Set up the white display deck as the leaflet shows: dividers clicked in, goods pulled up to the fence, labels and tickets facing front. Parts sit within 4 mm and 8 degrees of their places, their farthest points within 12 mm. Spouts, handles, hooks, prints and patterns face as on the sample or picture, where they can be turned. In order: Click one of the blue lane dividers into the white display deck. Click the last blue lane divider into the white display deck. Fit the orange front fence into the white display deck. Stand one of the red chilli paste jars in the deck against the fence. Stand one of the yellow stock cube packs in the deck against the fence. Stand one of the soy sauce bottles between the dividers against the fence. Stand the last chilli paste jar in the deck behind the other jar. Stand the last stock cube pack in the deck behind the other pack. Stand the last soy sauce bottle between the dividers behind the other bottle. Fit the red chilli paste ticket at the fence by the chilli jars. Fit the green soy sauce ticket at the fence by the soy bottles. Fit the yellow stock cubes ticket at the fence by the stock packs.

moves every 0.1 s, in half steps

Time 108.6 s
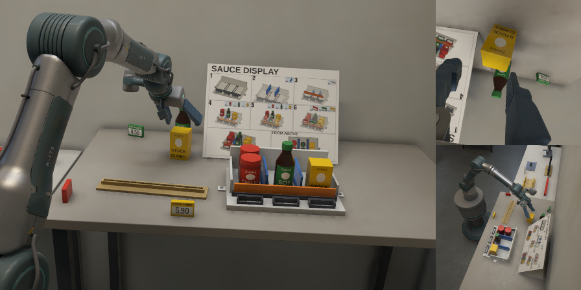C523 R469619574512577563402499520080e438541446

R494502500503502500500
hold
R498496496500500500500
hold
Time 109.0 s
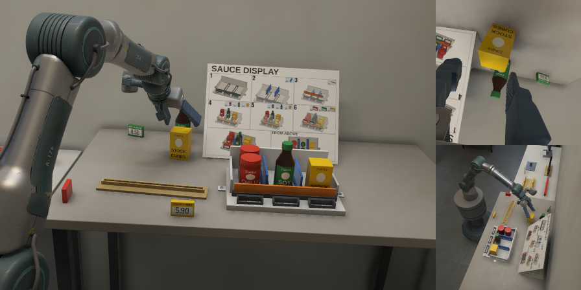C523 R469619575513576563402499520080e437541446

hold
hold
R500514500
R502532501500498500500
R505546504
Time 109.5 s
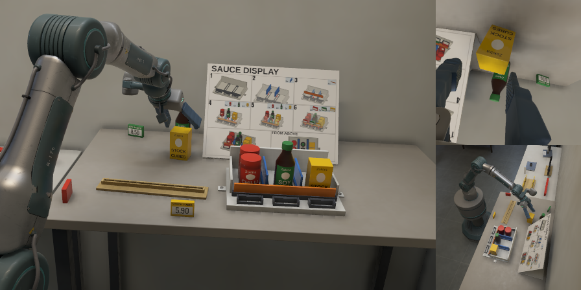C523 R469623575512577563402499520080e438542447

R507542504500498500489
R509532502
R508520499
R505508497
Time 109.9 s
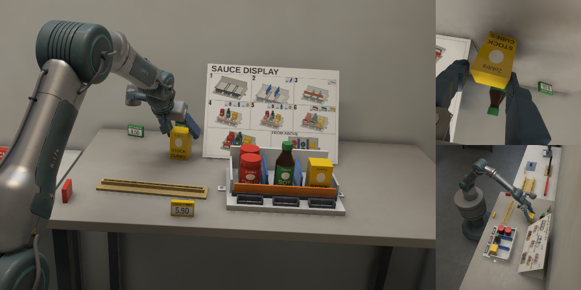C523 R471630576512577563402499519069e439545450

hold
hold
R501496498501502498485
hold
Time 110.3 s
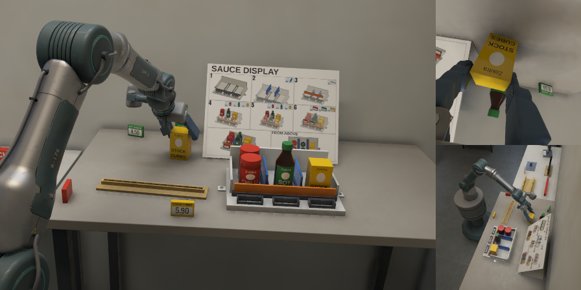C523 R471631576512577563402499519061e439545450

R498496499
hold
hold
R500496497500498500495
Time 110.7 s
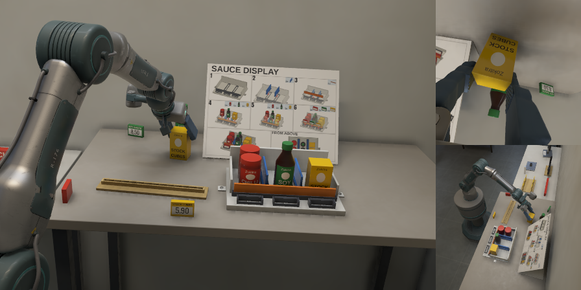C523 R471631576513577563402500520058e439545450

hold
hold
hold
R501476496
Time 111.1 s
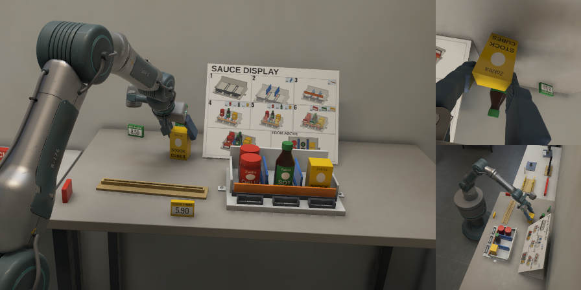C523 R471631576512577563402500519058e439545450

R508456494
R522430487
R538422480500498500500
R558420471
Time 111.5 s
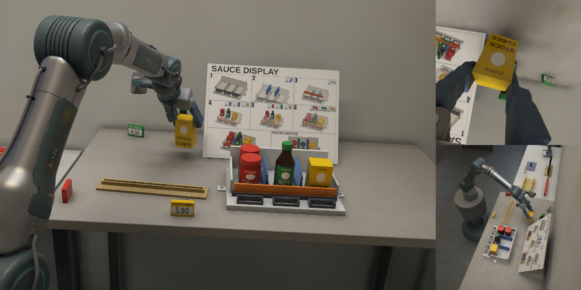C523 R477618574511577563402500518058e440542446

R575426464500496500500
R584436458500494500500
R590444458500494500500
R593452455500496500500
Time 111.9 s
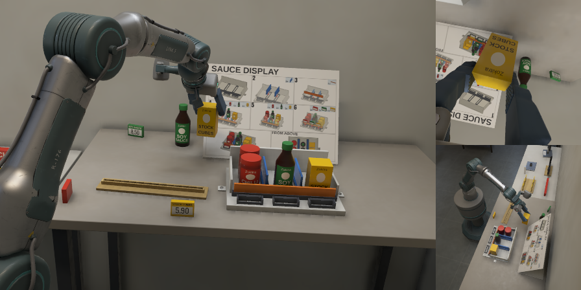C523 R491607567509577564401499515058e446540441

R595460455501496498500
R597464453501494498500
R599470453500494500500
R599472453500496500500
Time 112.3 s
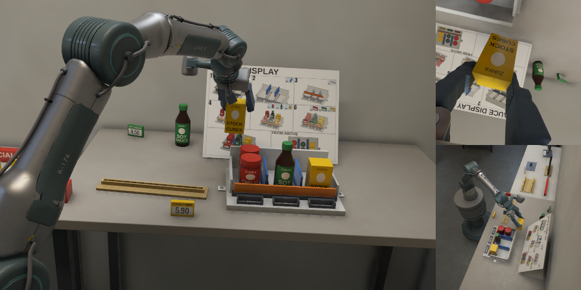C523 R514600557506577564401499511058e455541438

R601476451500496500500
R599480450500496497500
R601484451501494498500
R599488453500494500500
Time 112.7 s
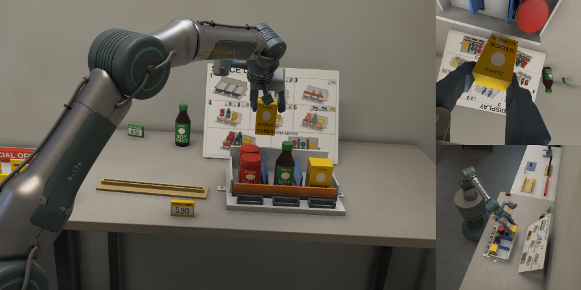C523 R534596548504576565400499507058e465545436

R602490453500494500500
R601496451
R599502453501496498500
R593508455501496498500
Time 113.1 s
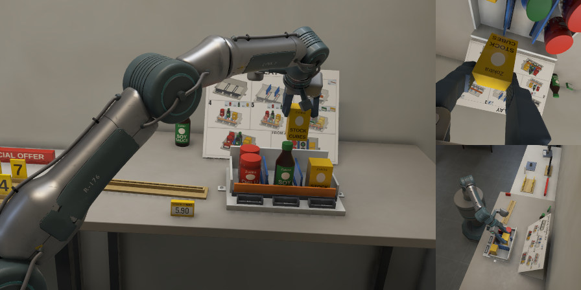C523 R554597539502576564400499503058e479555437

R580516460500496500500
R557522469500496500500
R534524481
R513516490
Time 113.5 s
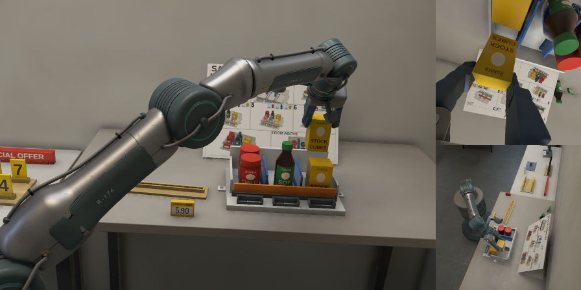C523 R565602535500576564400499501058e489566437

hold
R498496496
hold
hold
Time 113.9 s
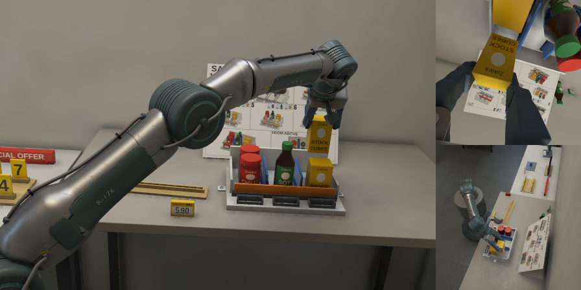C523 R565602534500577564400499501058e489566437

R498518496500500497500
R497538497
R498564499
R500578497
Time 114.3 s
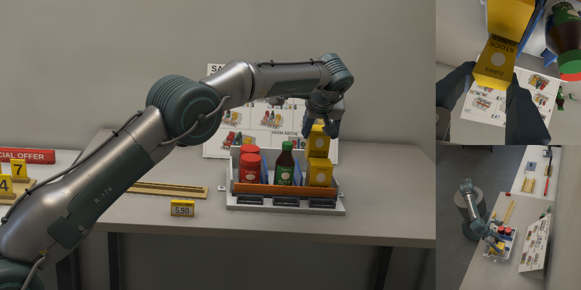C523 R565611534501577564400500501058e488564436

R500582494
R499570489
R498548490
R498532490
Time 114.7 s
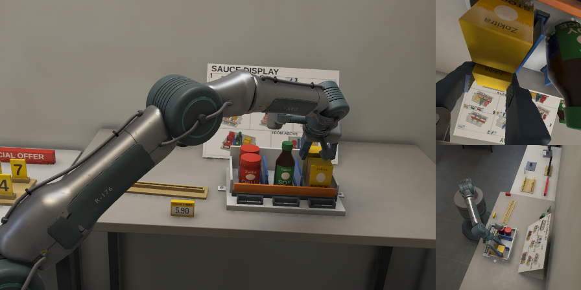C523 R565625533501577564400500501058e488564436

R500516494
R498508496
hold
hold
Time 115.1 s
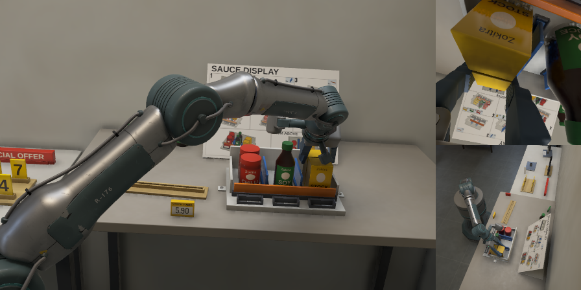C523 R565627533501577564400501501058e488564436

R500498497499500502511
R497498497
R494498498
R491498498
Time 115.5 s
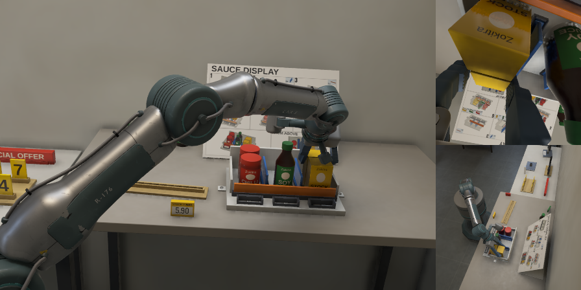C523 R565627533501577564400500501069e489564436

R494496498
hold
hold
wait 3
R497476497
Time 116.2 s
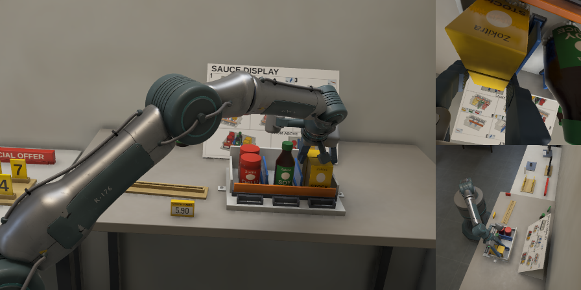C523 R564627533501577564400500501069e488564436

R496454499
R486432507501502498500
R473428517
R448436534501506498500
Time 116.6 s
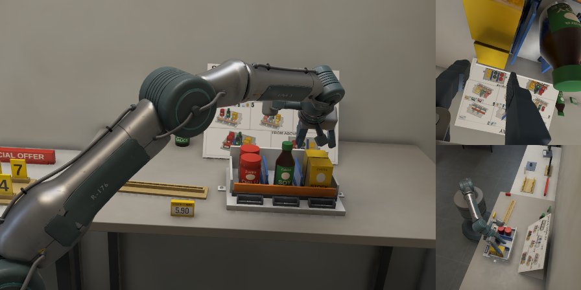C523 R562616535502577564400500502069e485560436

R426454550500508500483
R412466562503510500500
R409472565503508500500
R409472562503508500500
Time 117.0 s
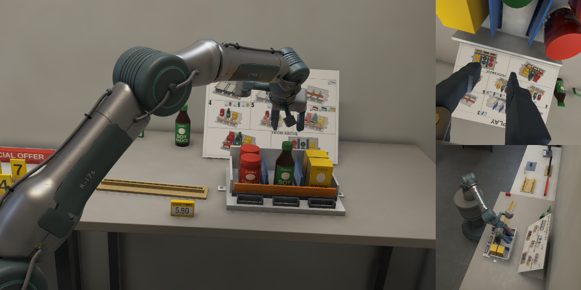C523 R544608548506576565400501509052e474553438

R410474560503508500500
R410474560503510500500
R412474562503510500500
R410476563503510500500
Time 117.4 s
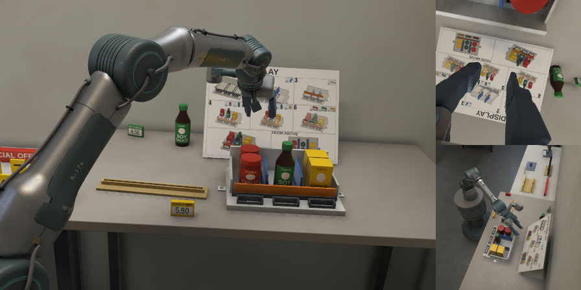C523 R526604561511575565401500516052e464548442

R410478563503508500500
R409480562503508500500
R410482563503508500500
R409484562503510500500
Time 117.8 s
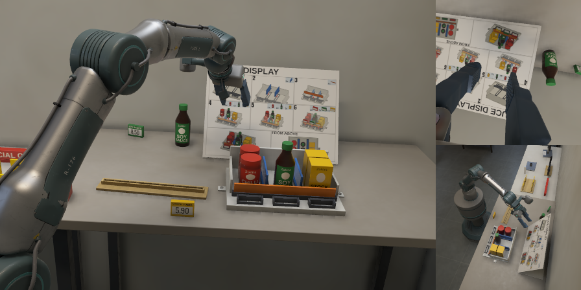C523 R510601572514574565402500521052e455547447

R409486562503510500500
R408488564504510501500
R409490565504508501500
R410498563503508500500
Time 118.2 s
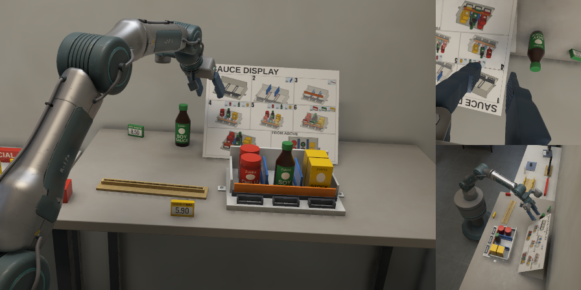C523 R492599586519573566404500528052e447550454

R412506562503508500500
R418516557503508500500
R430526546503508500500
R454534530
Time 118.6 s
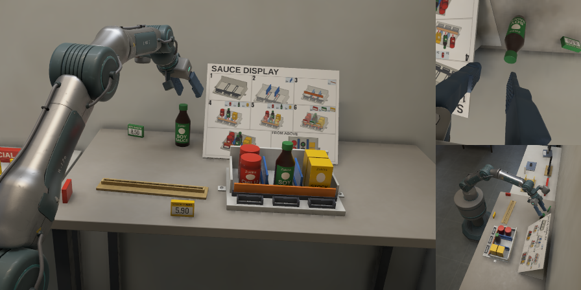C523 R474603599523573565406500534052e439557463

R474532515503502500500
R492520504
hold
R498496496
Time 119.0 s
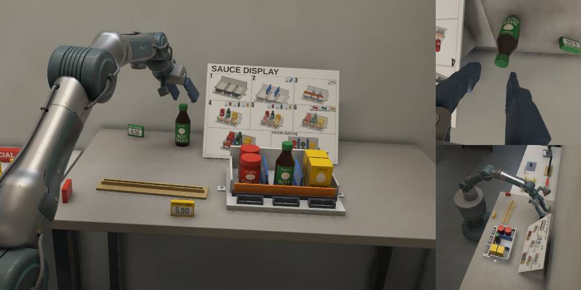C523 R472607600524572565406499534052e438558464

hold
hold
R500510500
R500526503
R505538504
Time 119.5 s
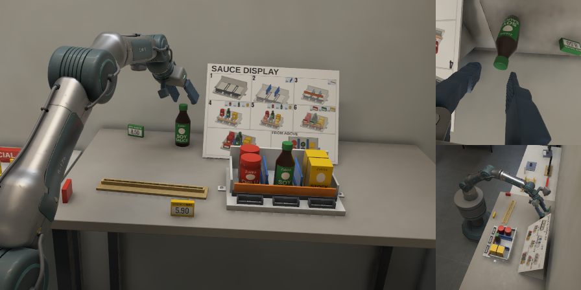C523 R473610601523572565406499534052e438559465

R509536502500500500489
R511528499
R510516498
R505504497
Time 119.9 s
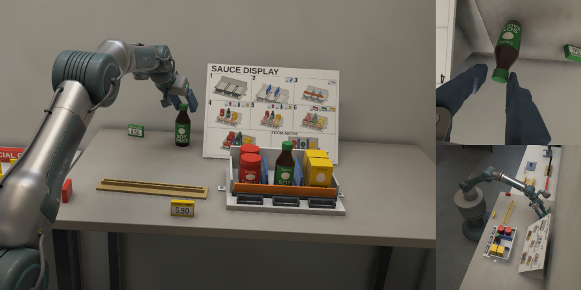C523 R475616601523572565406499534041e439561466

hold
hold
R500496497500500500480
hold
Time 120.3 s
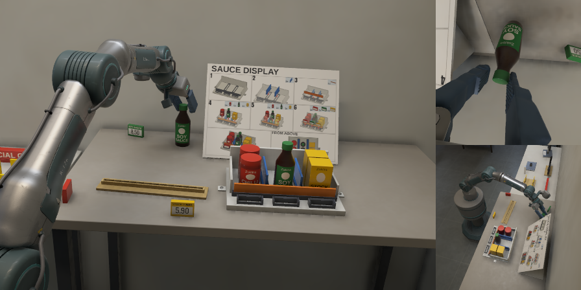C523 R475617601523572565406499534036e439561466

hold
hold
hold
R498498496500500500490
hold
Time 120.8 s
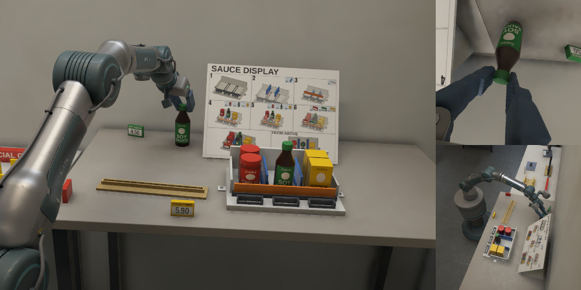C523 R475617601523572565406499534027e439561466

hold
R500498497500500500500
R500494494
R499480486
R499462470
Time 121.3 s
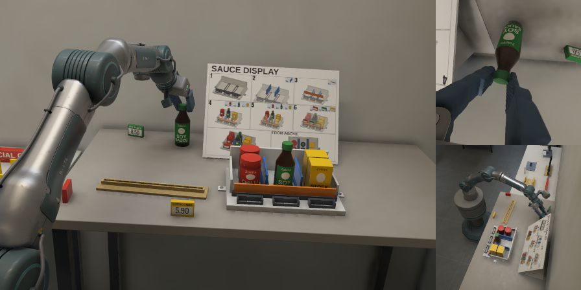C523 R475615600523572565406499534027e439560466

R501446446
R504442420
R508442403500498500500
R512444392
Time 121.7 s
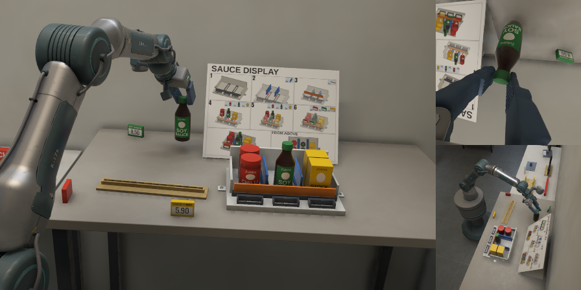C523 R476605584523571566406499534027e438546453

R517448389500498500500
R524452390
R536454392497498500500
R546456395497498500500
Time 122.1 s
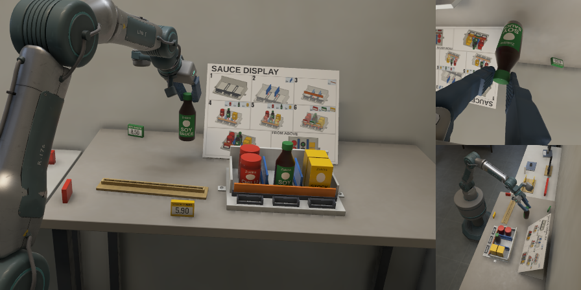C523 R482596563522572566405499532027e437533434

R557456401
R567458407500498500500
R578460416
R589462425498498499500
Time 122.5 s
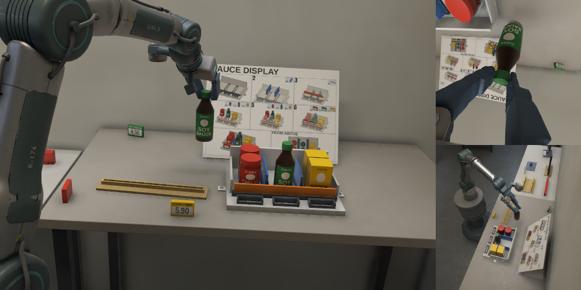C523 R496588546521572567405499531027e438528420

R597466438498498499500
R605470450
R612478460500498500500
R614480470
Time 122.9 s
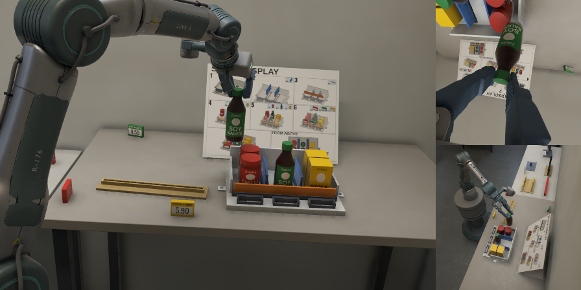C523 R514584537520572567404499529027e445529419

R616486480501498498500
R617492488
R609504495
R595512499501500498500
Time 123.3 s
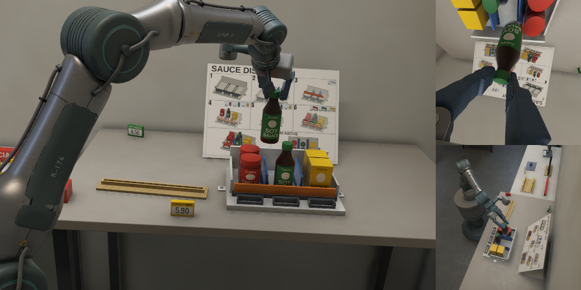C523 R540584535519572567404499528027e458535424

R565522500
R540526499
R516516500500500500500
hold
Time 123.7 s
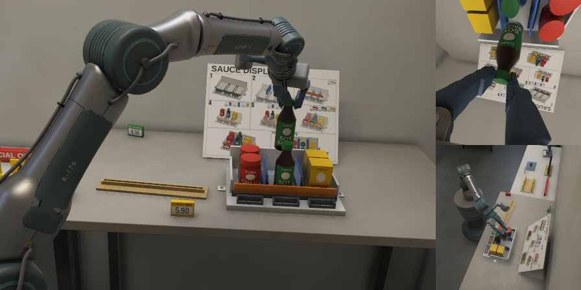C523 R548588536518572567404499528027e465540428

R498496496
hold
hold
R500516497
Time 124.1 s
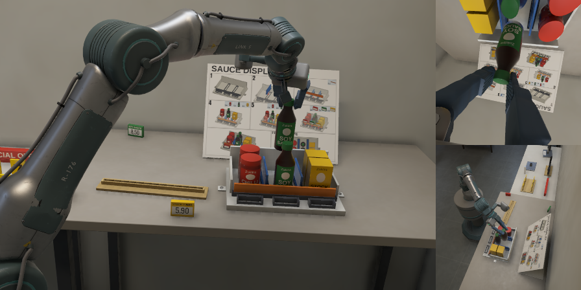C523 R547588535519572567404499528027e465540428

R500538497
R500566497
R500578497
R499580492
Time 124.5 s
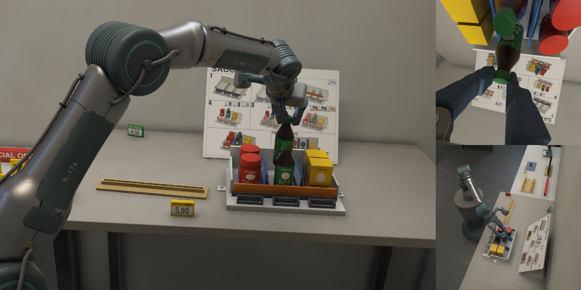C523 R548602536519572567404499528027e466541428

R498570490
R499548489
R498530493
R500514494
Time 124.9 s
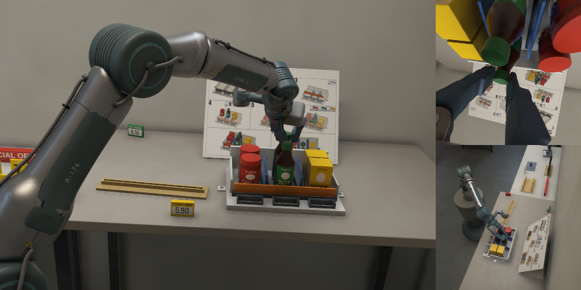C523 R548612534519572567404499528027e467542429

R498508496
R498502496
hold
hold
R500500497500502500511
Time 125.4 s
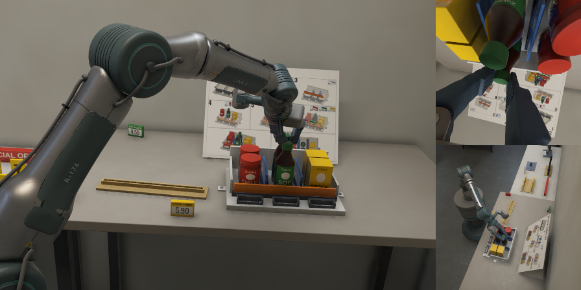C523 R548613534519572567404499528027e467542429

R500498497
R496498499500500500500
R493496499
R493496499
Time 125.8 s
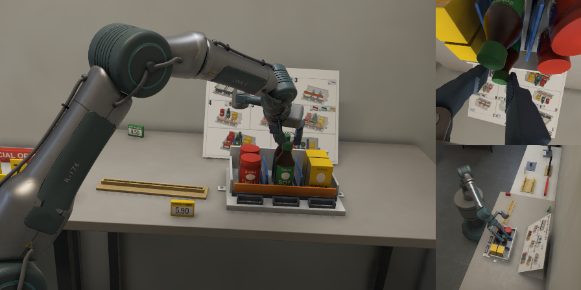C523 R547613534519572567404499528038e467542429

hold
hold
hold
R498476496
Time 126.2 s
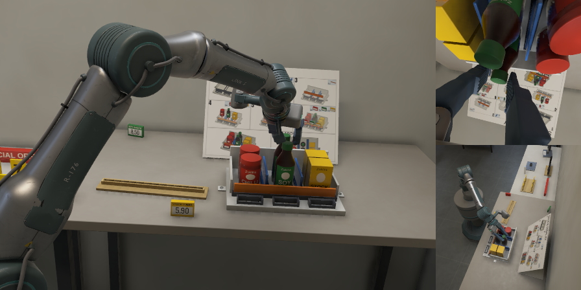C523 R547613535519572567404499528038e467542429

R495452496
R484426494500504500500
R464422490500510500500
R432438485500518500500
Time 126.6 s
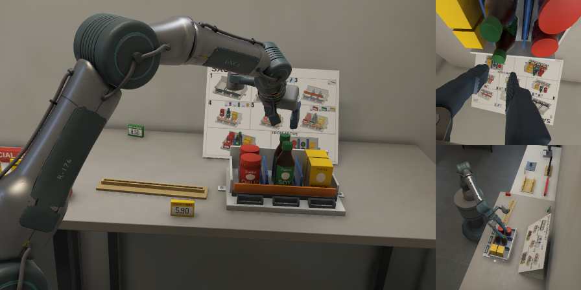C523 R544601534521572566405499531038e462538426

R405464480499524502540
R390490478500528503540
R390504478500530503539
R394516477499528502500
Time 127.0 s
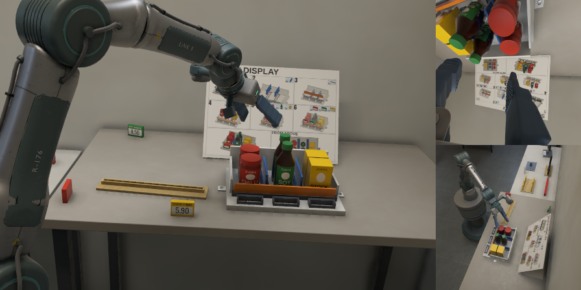C523 R521598530533572561414498550080e445529418

R399518478499526502500
R403518479499526502500
R406518478500526503500
R406520478500526503500
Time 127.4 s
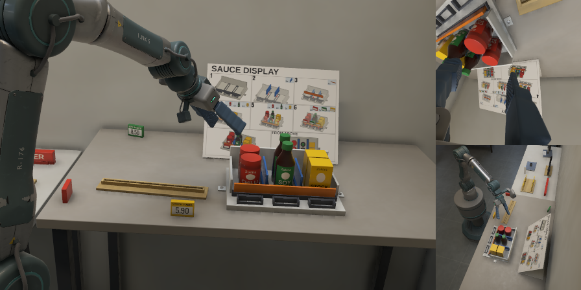C523 R501603526543573554424497565080e434525412

R404524477497526503500
R400524479497528503500
R396526478499528502500
R393528478500528503500
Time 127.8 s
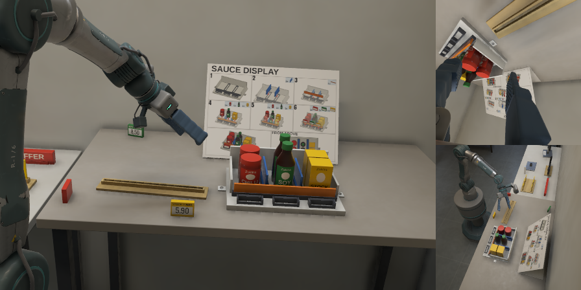C523 R481608522551574544437498578080e427523409

R391530477500528503500
R391530477500530503500
R390532476497530503500
R390532476497530503500
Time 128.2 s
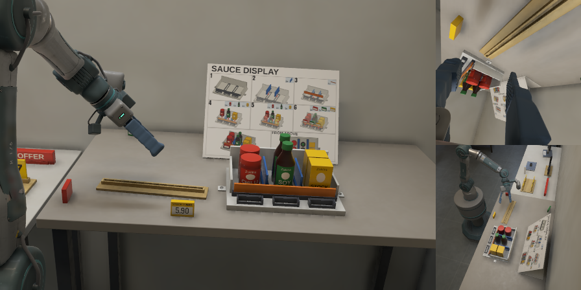C523 R462614518557574534452497587080e422524411

R390534476497528503500
R390536476497528503500
R390536476497530503500
R390538476497530503500
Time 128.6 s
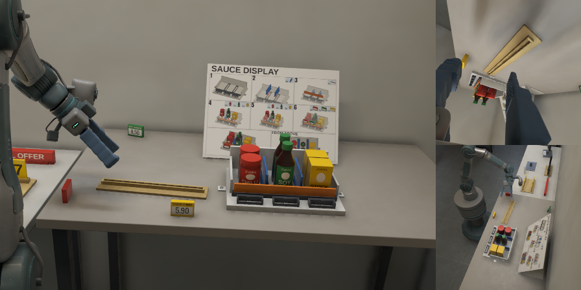C523 R440621513562575521470498595080e415526418

R391538477499528504500
R400538476499526504500
R411536478497524503500
R430534483497520503500
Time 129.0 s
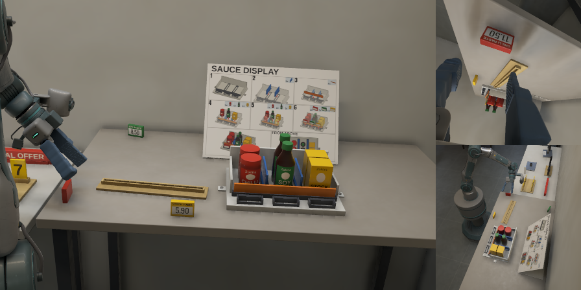C523 R418629509565576508489499599080e406530427

R451528490497514503500
R477516494
hold
hold
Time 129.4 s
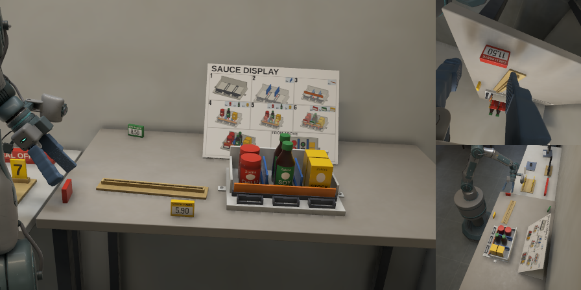C523 R413632508564577505493499600080e403532431

R501498498
hold
hold
hold
R501498498
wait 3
R504510498
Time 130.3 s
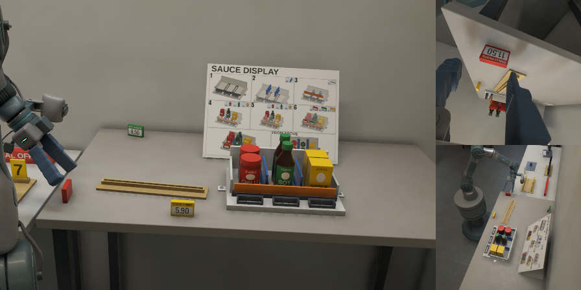C523 R414633508564577505493499600080e403532431

R507524498
R509534495
R509532492500500500489
R507524488
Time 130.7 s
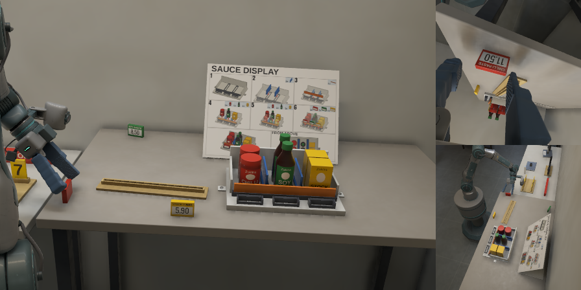C523 R415638508564577504494500600079e403533433

R505516488
hold
hold
R500498497
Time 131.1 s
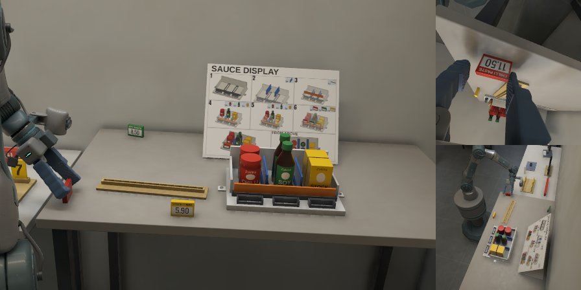C523 R416641506564577504494500600069e403534433

R500498497502500501480
hold
hold
hold
